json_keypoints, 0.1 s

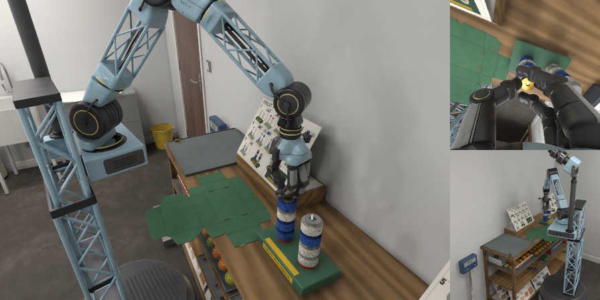R 450 -554 237, -1 1 -100, 10 -100 -1, 22, tips 0 -18 174, 30 -9 172, 0 28 178, -30 -4 172. Base. Camera -86 -1053 740, 48 75 -45, 83 -56 -5
{"arm": {"points": [450.8, -555.0, 356.7, 448.2, -533.4, 236.8, 452.2, -575.1, 236.5], "thumb": [0.0, -17.6, 173.5], "index": [30.3, -8.6, 171.5], "middle": [0.0, 27.6, 178.4], "ring": [-30.3, -4.2, 171.6]}, "base": [0.0, 0.0, 0.000]}

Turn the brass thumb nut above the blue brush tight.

{"arm": {"points": [452.2, -556.6, 357.5, 456.1, -542.8, 237.6, 447.7, -568.8, 237.4], "thumb": [0.0, 3.4, 163.7], "index": [30.3, -8.9, 171.5], "middle": [0.0, 5.0, 171.4], "ring": [-30.3, -5.8, 171.8]}}
